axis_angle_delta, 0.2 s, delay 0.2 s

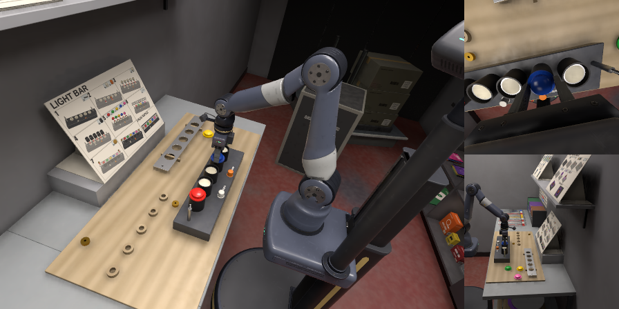R 430 -98 134, 0 0 -100, 9 -100 0, 50. Base. Camera 266 674 795, 11 -77 -63, -95 -28 17

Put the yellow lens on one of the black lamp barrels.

position: 0.0 -0.1 2.4; rotation: 0.16 -0.98 -0.11 0.1; gripper: 5.4
base: 0.0 0.0 0.0
